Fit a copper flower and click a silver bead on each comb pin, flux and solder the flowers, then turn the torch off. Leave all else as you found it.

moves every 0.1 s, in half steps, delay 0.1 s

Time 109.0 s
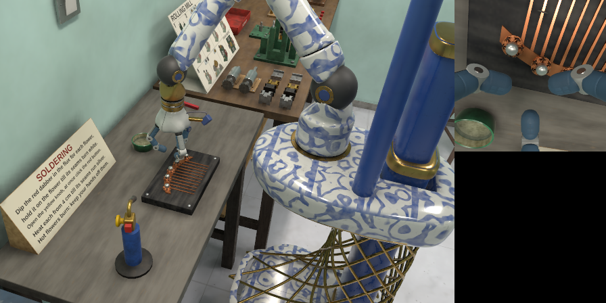C537 R472694501500600500446500416038t500473632i523513633m477513632e523572522

R507506603500498500500e527512555
R506506604500498500500e529516557
R504506603500498500500e526516551
R506508601e524518548
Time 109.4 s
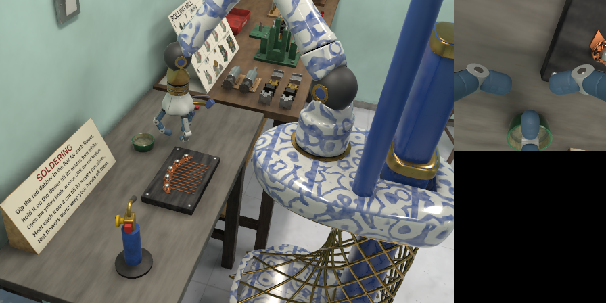C537 R473695523500600499448499415038t500473633i523513633m477513632e529575533

R507508603503498500500
R506508604501496502500
R504508603
R506508601500498500500
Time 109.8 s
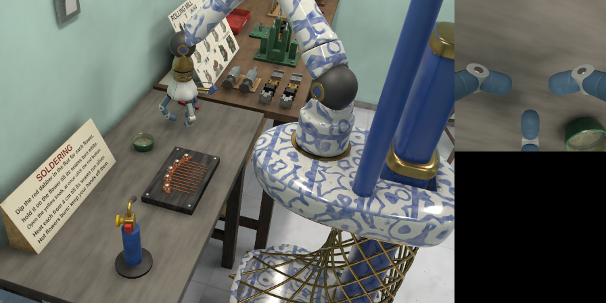C537 R475697546500600499450499414038t500473633i523513633m477513632e535579544

R506506601
R506506601503498500500
R506508599503498500500
R506508589501498502500
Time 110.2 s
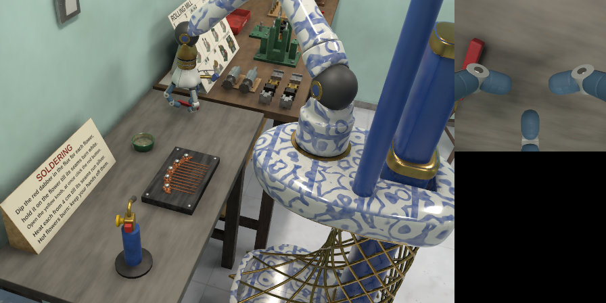C537 R477698567500600500451500413038t500473633i523513633m477513632e539586552

R505504569500498500500
R503502544e508522519
R501502523
hold
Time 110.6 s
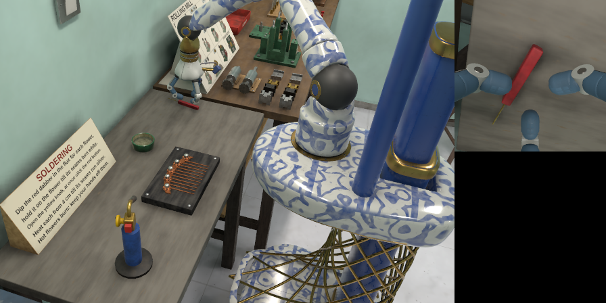C537 R478699578500600499452499412038t500473633i523513633m477513632e541591556

hold
hold
hold
hold
R496512501501498502500
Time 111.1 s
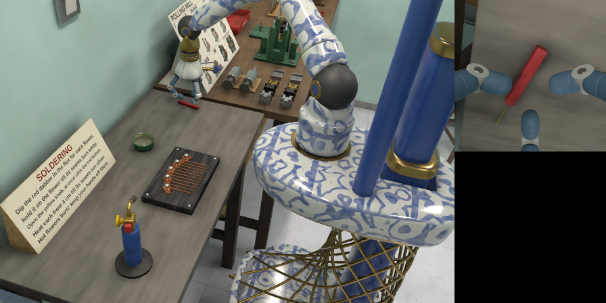C537 R477699578500600500452500412038t500473633i523513633m477513632e540591556

R491526502501496502500
R493532501500496500500
R497530500500498500500
R500526500
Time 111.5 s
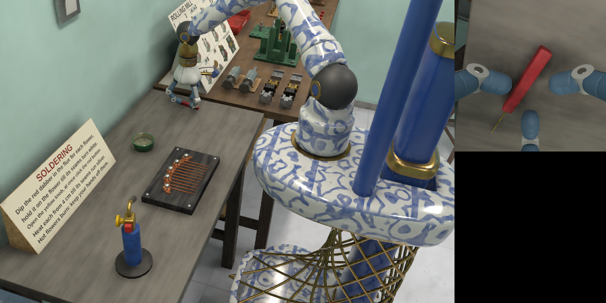C537 R476705579500600500454500411038t500473633i523513633m477513632e538595557

R500520500
R500512500
hold
hold
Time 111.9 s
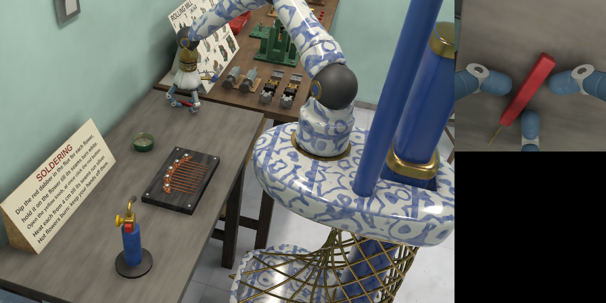C537 R476708579500600500454500411038t500473632i523513632m477513632e537596558

Rt500505500i496498500m504498500
hold
Ri496498500
Rt500503500i496498500m504498500
Ri496498500m504498500
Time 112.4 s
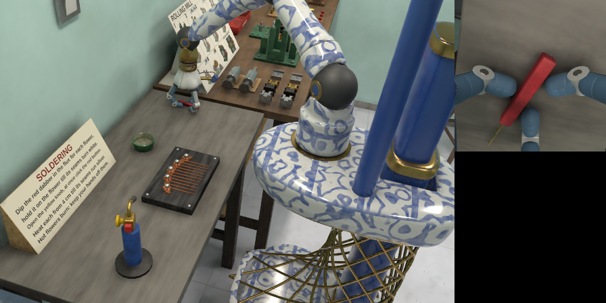C537 R476708579500600500454500411029t500478632i519511632m481511632e537596558

Rt500503500i496498500m504498500
Rt500503500i496498500m504498500
Rt500503500i496497500m504498500
Rt500503500i496497500m504498500
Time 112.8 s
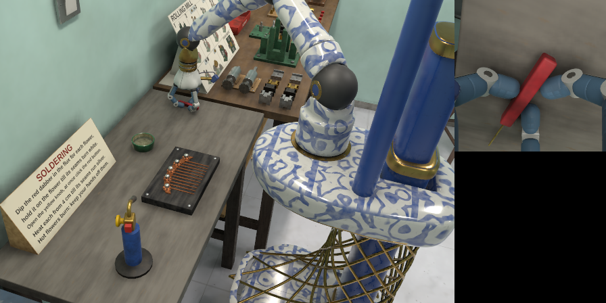C537 R476708579500600500454500411021t500481632i515509632m485509632e537596558

Rt500499500i496497500m504497500
Ri501500500m504497500
Rm504497500
Rm504497500
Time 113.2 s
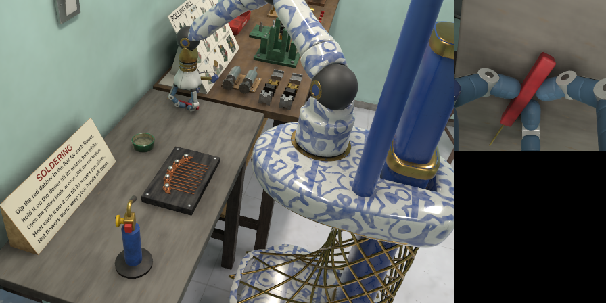C537 R476708579500600500454500411015t500481632i512507632m489507633e537596558

Rt500501500i499500500m500499500
Rt500504499i495497498m502498498
Rt500506497i492495495m505496495
Rt500507496i492495494m507495494
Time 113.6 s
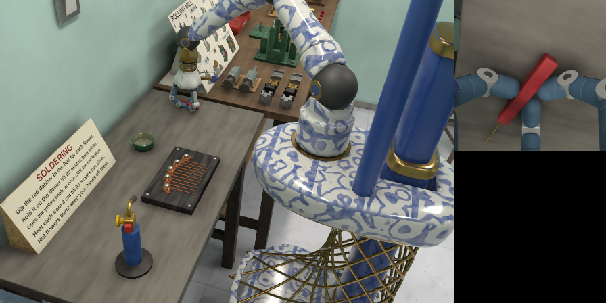C537 R476708579500600500454500411014t500481632i512508632m491506632e537596558

Ri495496496
R499494498t500508496i497496498m505494496
R499482496t500507497i496495497m505494496
R493472479496504495500i495495497
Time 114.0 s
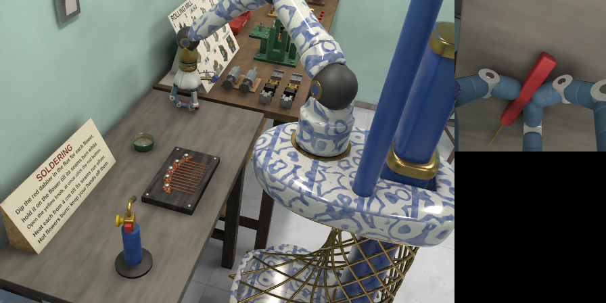C537 R476707578500600500454500411008t500482632i508506630m494506631e538595557

R485470450493512488500
R476470427489516483500
R472470412485520479500
R471470408482520478500
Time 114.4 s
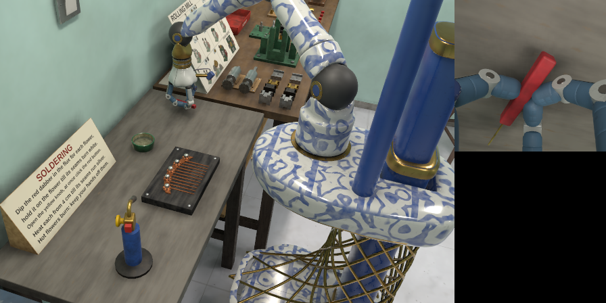C537 R472701567508599494446499416008t500482632i507506630m494506631e531593552

R468472405482520478500e457514479
R469472406482522478500e459516479
R471470405482522478500e460516476
R472472406482520481500e464518478
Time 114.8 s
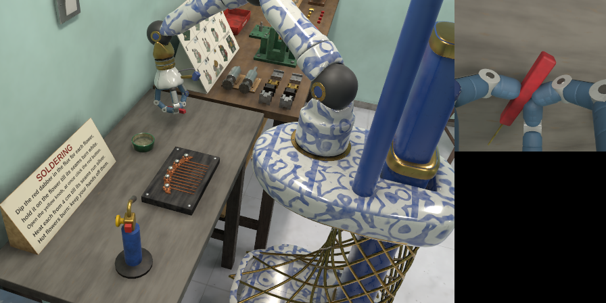C537 R466694546521595479433498426008t500482632i507506630m494506631e522596547

R471472408480520482500
R471470408479522481500
R471470405479522481500
R471474408479520484500
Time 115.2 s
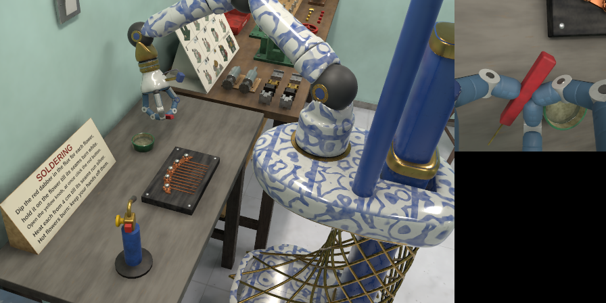C537 R460688525529588462422499437008t500482632i507506630m494506631e514600542

R473476414480520485500
R477478428484518487500
R485482447487512490500
R492490468491506495500
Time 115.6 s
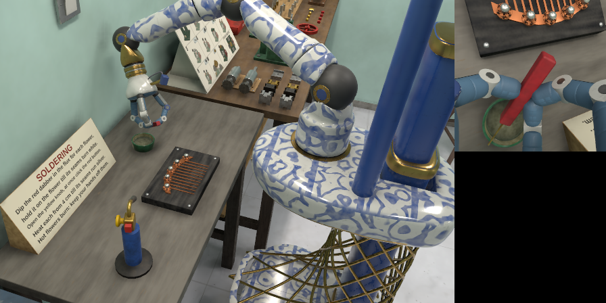C537 R454683508532579447414500448008t500482632i507506630m494506631e509603539

hold
R499498498
R500500500500502500500
R500500500
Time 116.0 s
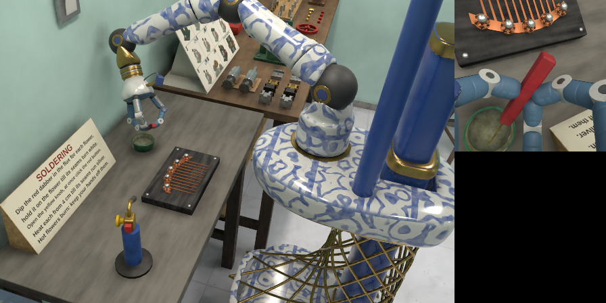C537 R454682505532577444413500450008t500482632i507506630m494506631e509604538

hold
R500510500
R498528501
R498542501
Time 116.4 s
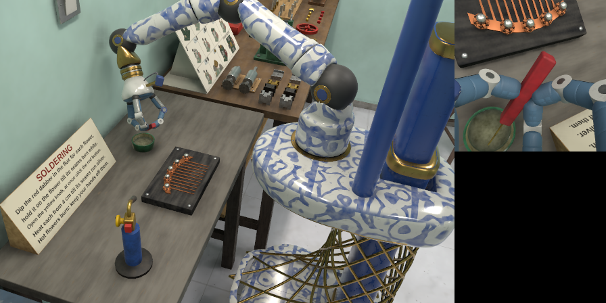C537 R454683505532577444413500451008t500482632i507506630m494506631e508605538

R498552501
R500542500
R500524500
R500496500
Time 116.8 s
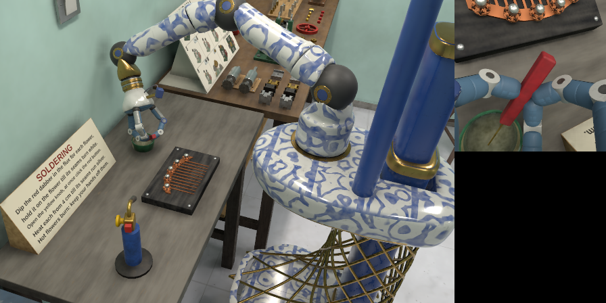C537 R453693505532577444413500450008t500482632i507506630m494506631e506610539

R500472500
R505454491
R512444474e516460500
R523454450
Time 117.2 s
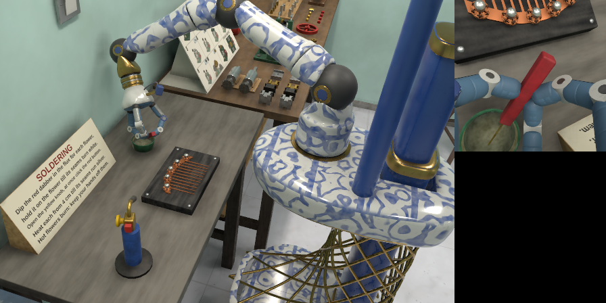C537 R454686503531577444413500451008t500482632i507506630m494506631e509604539

R536476424
R543492408
R543498405
R543498405
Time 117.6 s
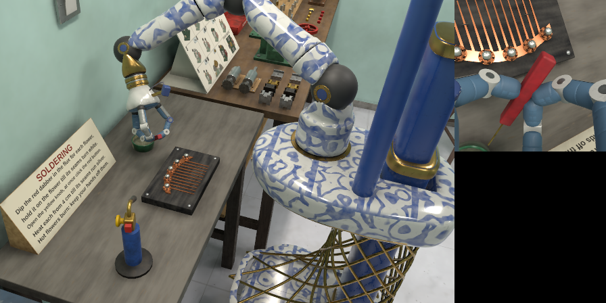C537 R461682487531577445413500451008t500482632i507506630m494506631e512594535

R545498403
R545498406
R543498405
R541498409
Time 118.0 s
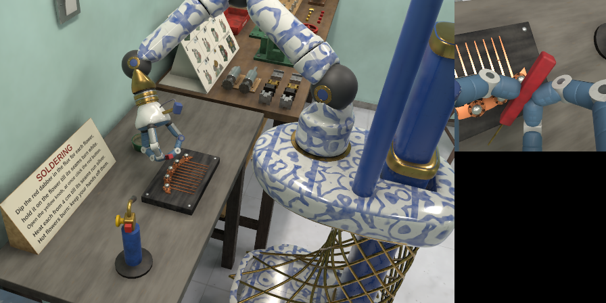C537 R470682466531577445413500451008t500482632i507506630m494506631e512588529

R538498417
R532504435
R519514461e488508492
R507516484
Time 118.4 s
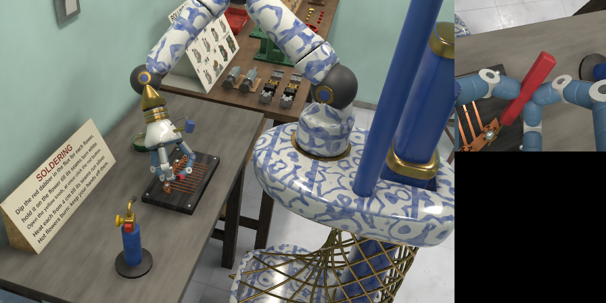C537 R478682450531577445413500450008t500482632i507506630m494506631e510587525

R502510496
hold
hold
R500498500
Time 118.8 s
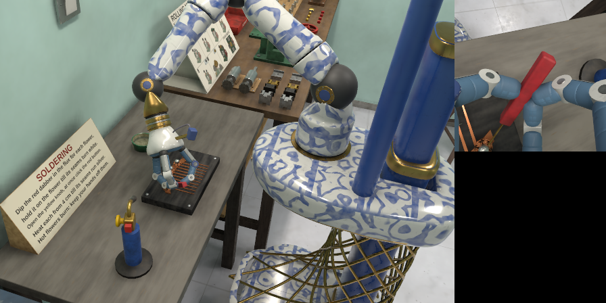C537 R478684449532577444413500451008t500482632i507506630m494506631e509588525

hold
hold
hold
R500498500
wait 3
R500510500
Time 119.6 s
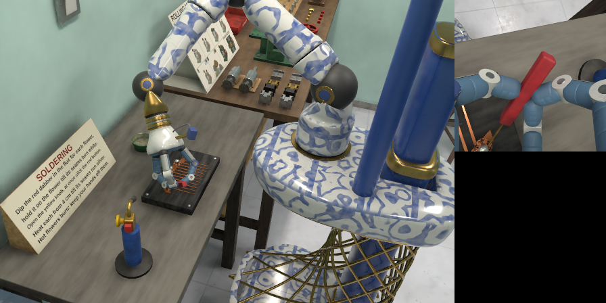C537 R478684449531577444413500451008t500482632i507506630m494506631e509588525

R501522502
R501522502
R498516501
R498508501
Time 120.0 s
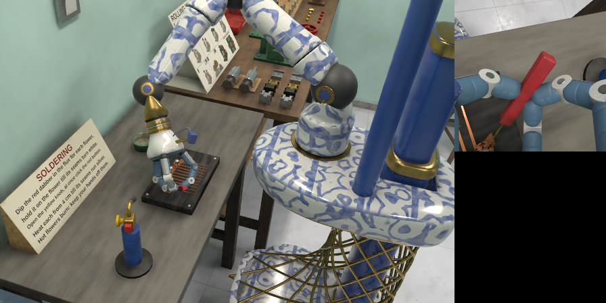C537 R478688449532577444413500450008t500482632i507506630m494506631e507590525

hold
hold
hold
R500500500
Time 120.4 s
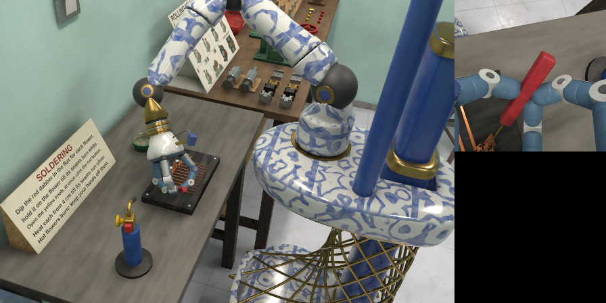C537 R478688449531577444413500451008t500482632i507506630m494506631e507590525

hold
hold
hold
hold
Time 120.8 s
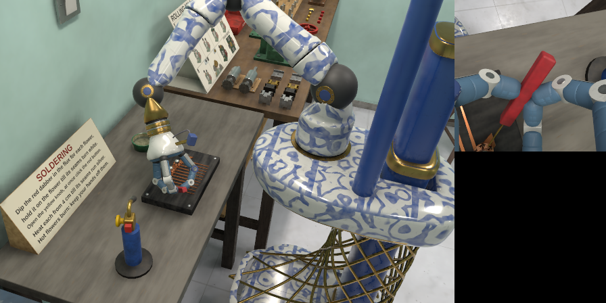C537 R478688449531577444413500451008t500482632i507506630m494506631e507590525

hold
hold
hold
hold
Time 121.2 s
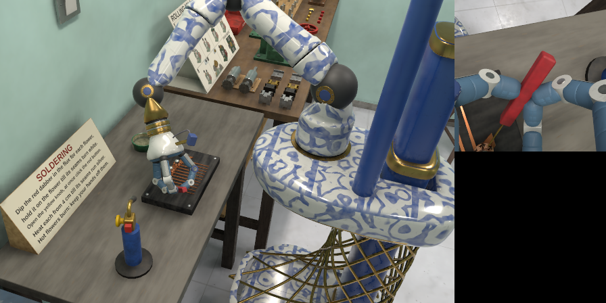C537 R478688449531577444413500451008t500482632i507506630m494506631e507590525

hold
hold
hold
hold
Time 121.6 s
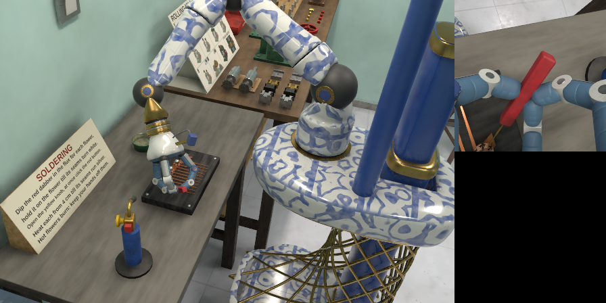C537 R478688449531577444413500451008t500482632i507506630m494506631e507590525

hold
hold
hold
hold
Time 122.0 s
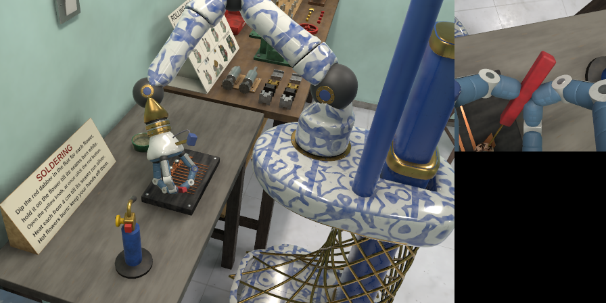C537 R478688449531577444413500451008t500482632i507506630m494506631e507590525

hold
hold
hold
R502482499499498498500
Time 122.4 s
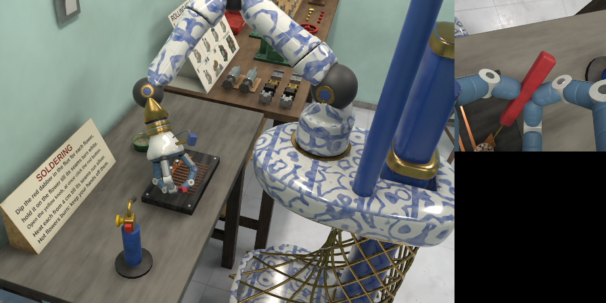C537 R478688449531577444413500451008t500482632i507506630m494506631e507590525

R500464503496498498500
R486464530496500498500
R471476563496500498500
R461488584
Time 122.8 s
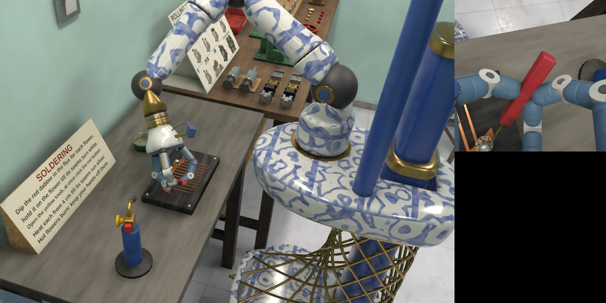C537 R476682453532575443413499450008t500482632i507506630m494506631e510589528

R457496592
R457500595
R455502597
R455504597
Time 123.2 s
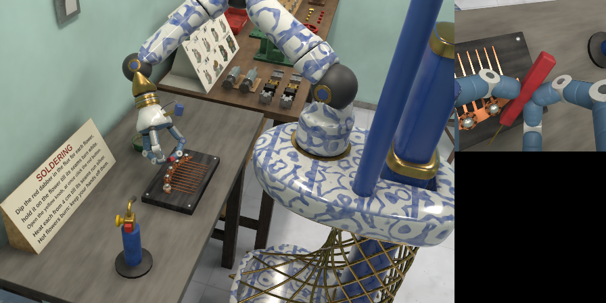C537 R467681473533575442413499450008t500482632i507506630m494506631e512593535

R454502595
R455502597
R457504592
R462520580
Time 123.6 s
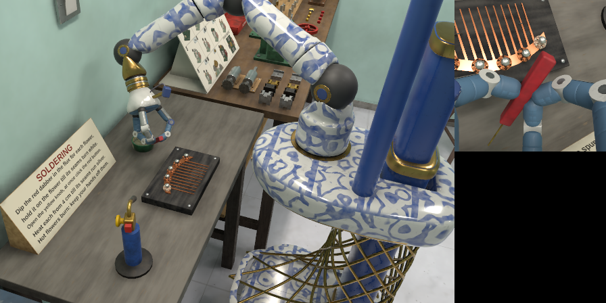C537 R458681494533575442413499450008t500482632i507506630m494506631e510601538

R470536561
R483548532
R495550509e487542506
R500534500
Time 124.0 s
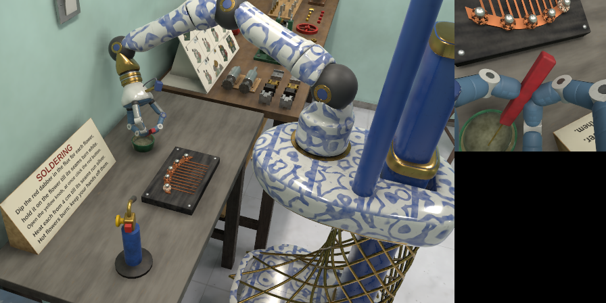C537 R453688505533574442413500450008t500482632i507506630m494506631e507609539

hold
R500484497
R502462496500500500500
R510448481
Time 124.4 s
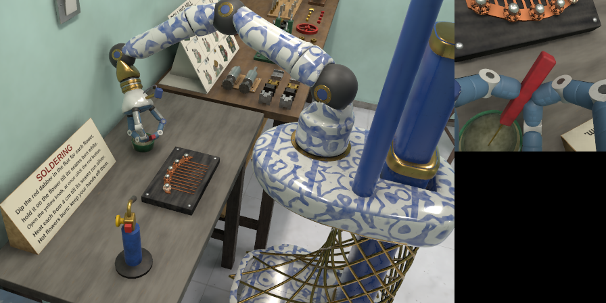C537 R453691505533575442414500450008t500482632i507506630m494506631e506612539

R521446459
R536464434
R545486416
R550496410
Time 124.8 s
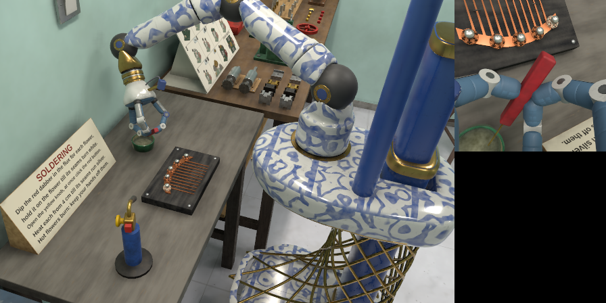C537 R459681494533575443414500450008t500482632i507506630m494506631e511599538

R550498407
R552498406
R552498406
R550498407
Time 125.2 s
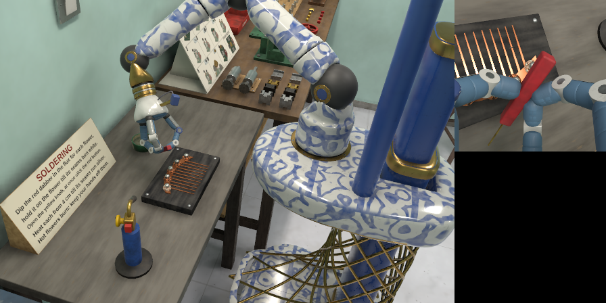C537 R469681474533575443414500450008t500482632i507506630m494506631e513591534

R545502413
R531518441
R517534470
R505534491
